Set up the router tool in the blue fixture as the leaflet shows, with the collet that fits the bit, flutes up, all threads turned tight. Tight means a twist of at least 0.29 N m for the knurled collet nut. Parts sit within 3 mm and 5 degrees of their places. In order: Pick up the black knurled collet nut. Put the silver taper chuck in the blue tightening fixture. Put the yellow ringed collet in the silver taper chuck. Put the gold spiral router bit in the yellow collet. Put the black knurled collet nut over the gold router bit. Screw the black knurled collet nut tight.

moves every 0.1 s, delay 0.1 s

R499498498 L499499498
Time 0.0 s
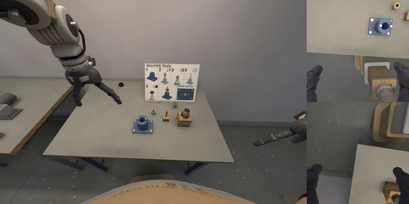C548 R611594286500600500400500492126t500426646i500574647e631502240 L447572314500600500600500508126t500575646i500426647e407491276 E496547

B500501498
B499503491
B497507483
L498499498 B495511474
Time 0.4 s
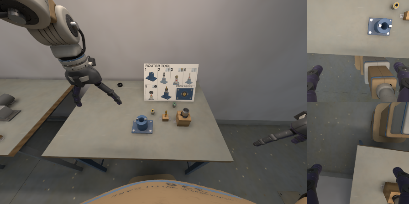C548 R611594286500600500400500492126t500426646i500574647e631502239 L447572314500600500600500508126t500575646i500426647e407491275 E496547

R498498498 B494514465
B493517457
B493520451
B492523444
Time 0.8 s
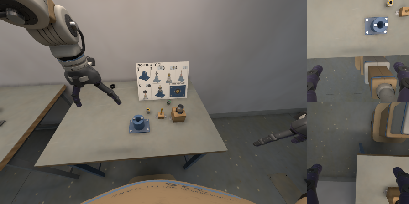C548 R611593286500600500400500492126t500426646i500574647e631502240 L447572314500600500600500508126t500575646i500426647e407491276 E496547

B490526437
B490528432
B489530426
B489532421
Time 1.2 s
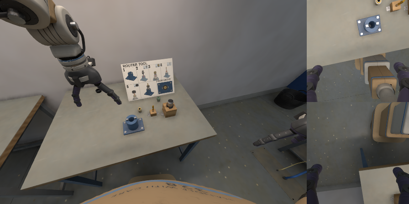C548 R611594286500600500400500492126t500426646i500574647e631502240 L447572314500600500600500508126t500575646i500426647e407491276 E496547

B489533419
B488533419
B488534418
B488535415
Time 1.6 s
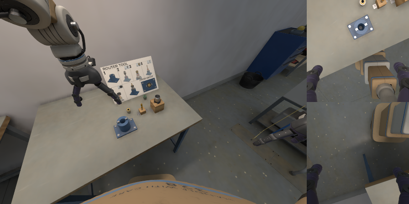C548 R611594286500600500400500492126t500426646i500574647e631502240 L447572314500600500600500508126t500575646i500426647e407491276 E496547

B488534417
B488533420
B489531423
B490530427
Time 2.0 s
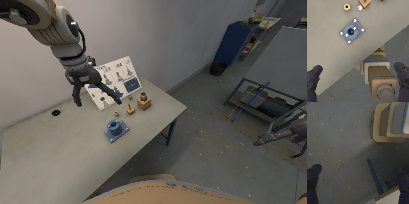C548 R611593286500600500400500492126t500426646i500574647e632502240 L447572314500600500600500508126t500575646i500426647e408491277 E496547

B490528432
B491525437
B491524442
B492521449
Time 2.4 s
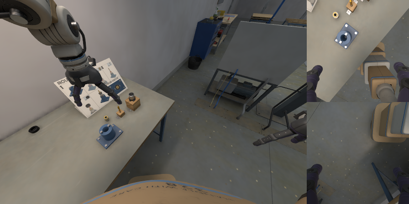C548 R611594286500600500400500492126t500426646i500574647e631502240 L447572314500600500600500508126t500575646i500426647e408491276 E496547

B493517457
B495514465
B496511474
B497507483
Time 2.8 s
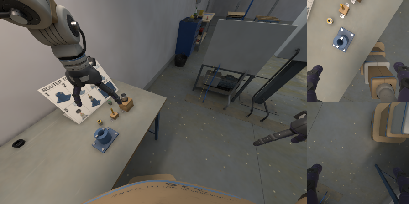C548 R611593286500600500400500492126t500426646i500574647e632502241 L447572314500600500600500508126t500575646i500426647e408491276 E496547

B498504491
hold
hold
hold
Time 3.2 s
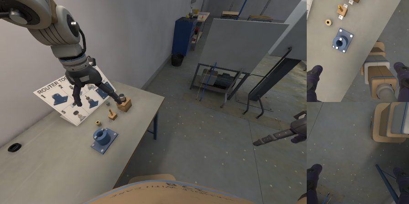C548 R611594286500600500400500492126t500426646i500574647e631502240 L447572314500600500600500508126t500575646i500426647e408491276 E496547

E503500
E521500
E552501
E585501
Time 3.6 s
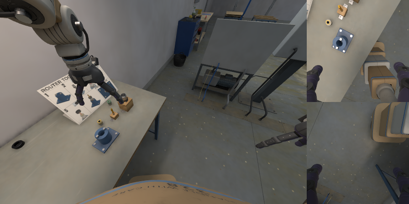C548 R615593277500600500400500500126t500426646i500574647e632502230 L454572318500600500600500500126t500575646i500426647e411491283 E500547

E608502
E612502
E597502
E565501
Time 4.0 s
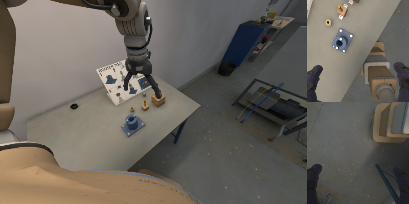C548 R624593222500600500410500543126t500426646i500574647e619502172 L497572329500600500590500457126t500575646i500426647e443491316 E526548

hold
hold
hold
hold
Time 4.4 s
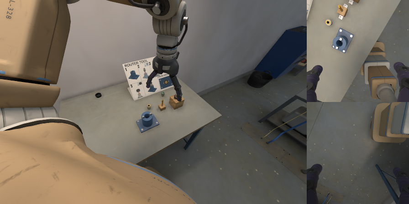C548 R622593207500600500416500554126t500426646i500574647e611502158 L509572328500600500584500446126t500575646i500426647e454491322 E533548

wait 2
L482507509502498500500t500497500i500504500
L465516520505496500500t500488500i500512500
L456521526507494500500t500488500i500512500
L455521526507493501500t500490500i500511500
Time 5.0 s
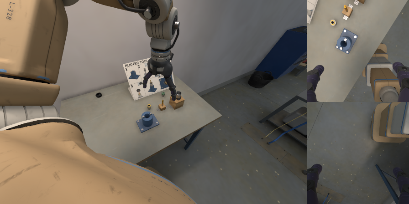C548 R622593207500600500416500554126t500426646i500574647e611502158 L499577334500600504586503450116t500567646i500434647e444494326 E533548

L455521526507493501500t500493500i500511500
L456521526508494500500t500494500i500511500
L455522526508494500500t500495500i500511500e466514505
L454522526508493500500t500494500i500511500
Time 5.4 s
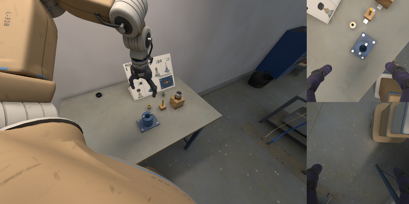C548 R623593207500600500416500554126t500426646i500574647e611502158 L481587346498599515591508459093t500557646i500447647e429500330 E533548

L454521526508493500500t500493500i500511500
L454521527508494500500t500492500i500510500
L456521527508494500500t500492500i500505500
L456521526509494499500t500492500i500503500
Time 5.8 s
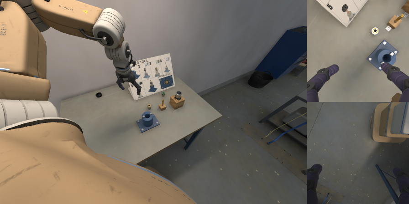C548 R623593207500600500416500554126t500426646i500574647e611502158 L461596358497597525594511469073t500549646i500459647e414510330 E533548

L456521526509494499500t500492500
L456521526509494499500t500501500i500507499e464537492
L457522527508494499500t500489498i500523495e464542489
L455522527508494498500t500495499i500506499e466542484
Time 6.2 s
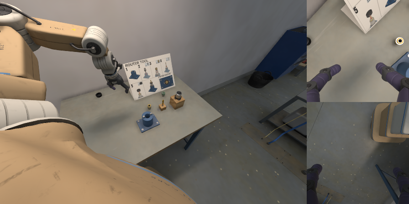C548 R623593207500600500416500554126t500426646i500574647e612502158 L443606369496593536597512479062t500543646i500464646e398526326 E533548

L455521527509494498500t500497500i500494501e469537481
L456521526509494498500e473529479
L456521526509494498500e479521479
L455521527509494498500t500501500
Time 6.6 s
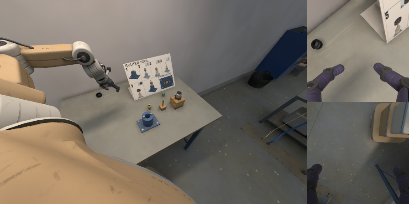C548 R623593207500600500416500554126t500426646i500574647e612502158 L422618383494589546599511491059t500538646i500463647e387538317 E533548

L456520527509494498500
L455521527510494498500
L456521527510495497500
L456520527509495497500
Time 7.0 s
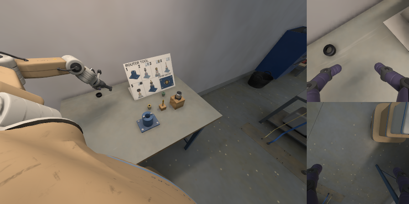C548 R623593207500600500416500554126t500426646i500574647e612502158 L405626393492584554600509500060t500539646i500462647e383542313 E533548

L456519528509495497500
L457519527510496497500e513508513
L459519527510496497500e517517515
L464517523509496496500e519523516
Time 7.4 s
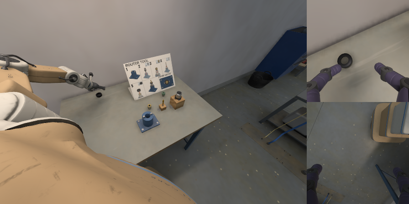C548 R623593207500600500416500554126t500426646i500574647e612502158 L383636406491576564600504509060t500539646i500462647e388545318 E533548

L475517515508496497500e518525513
L489514509506498498500
L497508503
L501502500502500499500
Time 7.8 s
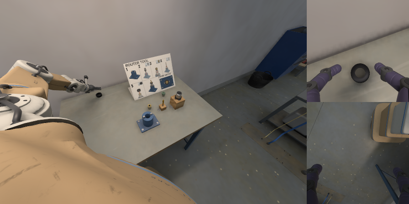C548 R623593207500600500416500554126t500426646i500574647e612502158 L376643411491572569599500513060t500539646i500462647e394554322 E533548

hold
L501498499
hold
hold
L501497499
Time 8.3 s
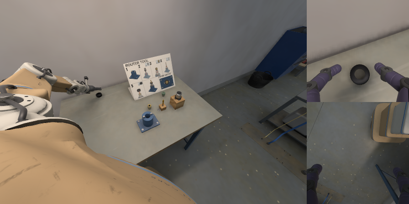C548 R623593207500600500416500554126t500426646i500574647e612502158 L376643411491571570599499513060t500539646i500462647e394554322 E533548

L501496499
hold
hold
hold
L501510499
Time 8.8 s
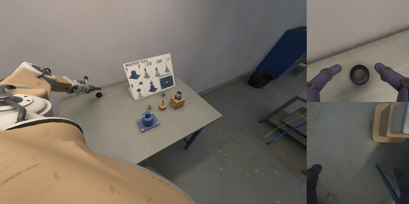C548 R623593207500600500416500554126t500426646i500574647e612502158 L376643411491571570599499513060t500539646i500462647e394554322 E533548

L502522499
L502527499
L502525499
L502520499
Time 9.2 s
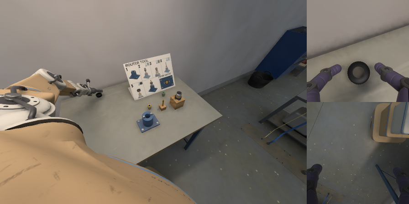C548 R623593207500600500416500554126t500426646i500574647e612502158 L377653411492571570599499513060t500539646i500462647e401566323 E533548

L501515498
L500506498
L500501498
hold
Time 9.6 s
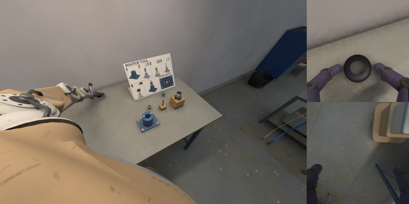C548 R623593207500600500416500554126t500426646i500574647e612502158 L377658411491571570599499513060t500539646i500462647e406575321 E533548

Lt500494500i500506500
Lt500488500i500512500
Lt500488500i500512500
Lt500492498i500513497
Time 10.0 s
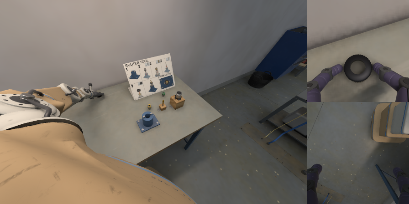C548 R623593207500600500416500554126t500426646i500574647e612502158 L377658411491571570599499513047t500532646i500468647e406575321 E533548

Lt500482494i500528490
Lt500471488i500544479
Lt500468486i500545477
Lt500466485i500547476
